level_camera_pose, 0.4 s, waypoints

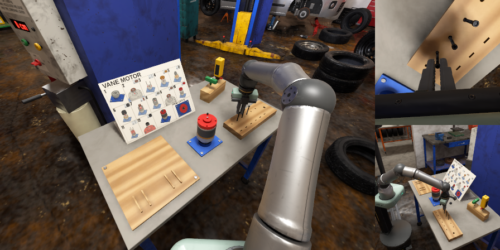R 262 557 651, 0 100 0, 99 0 -14, 7. Base. Head 2 45. Camera 645, 0 71 70, 100 0 0
R566639413500600500599500486007 B500500500 E500500

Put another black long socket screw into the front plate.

R566636413500600500599500486000 E499500
